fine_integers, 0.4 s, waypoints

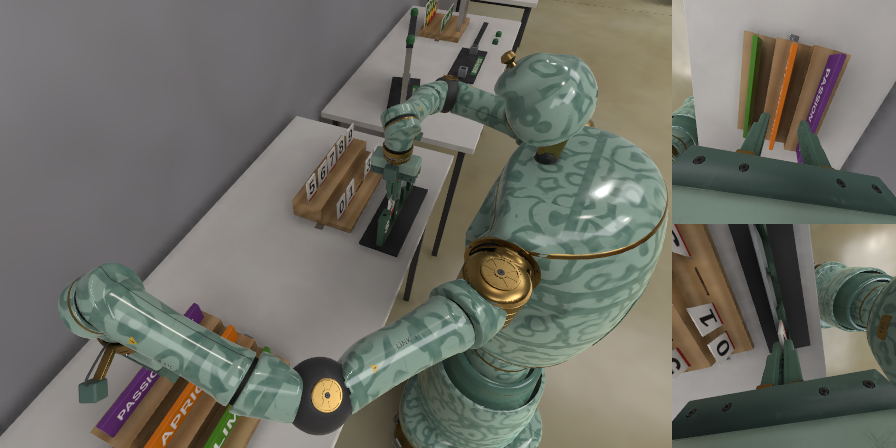R 388 -31 983, -1 0 -100, -99 -15 1, 3. L 476 603 1063, 1 -1 -100, 99 15 1, 40. Base. Camera 89 668 1695, 38 -56 -74, -83 -55 -1
38829,-3090,98343,23740,-20491,-70,285,47579,60301,106334,20322,23691,-28,4010,0,0,0

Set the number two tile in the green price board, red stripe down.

38786,-3115,94897,23753,-20502,-60,0,47598,60287,106330,20324,23690,-29,4010,6,4,-3
